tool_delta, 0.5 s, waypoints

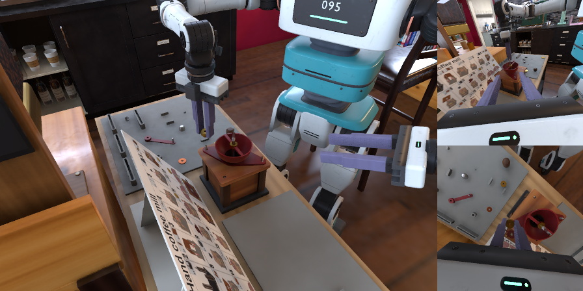R -52 495 623, 0 100 1, 82 0 -57, 22. L 226 417 456, -82 29 49, 51 1 86, 54. Base. Camera 1455, -2 66 75, 100 3 0

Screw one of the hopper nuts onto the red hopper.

R484513505499499497478 L500500500 B500500500
